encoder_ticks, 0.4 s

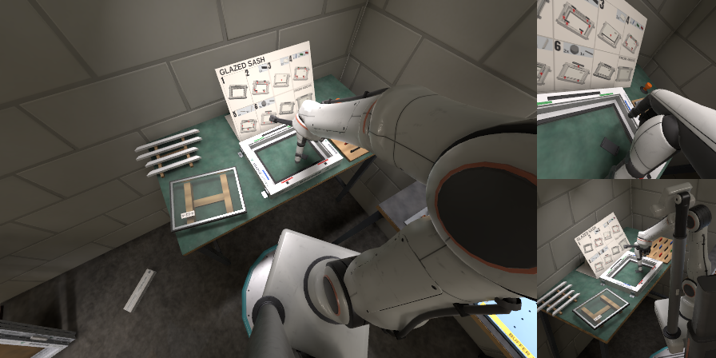R joints -30 2 131 -61 29 74, 524 199 83, 0 1 -100, 99 -10 0, 92, tips 22 -11 177, 21 142 178, 9 62 106, -14 57 94, -31 55 85. Torso joints 470. Base. Camera 3 178 698, 46 15 -87, 32 -95 0
1708,2066,3538,1350,2382,2887,92,22,-11,177,21,142,178,9,62,106,-14,57,94,-31,55,85,470,0,0,2048

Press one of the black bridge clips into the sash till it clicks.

1708,2066,3538,1350,2382,2887,97,22,-13,175,21,145,178,9,62,105,-14,57,94,-30,56,85,470,0,0,2048
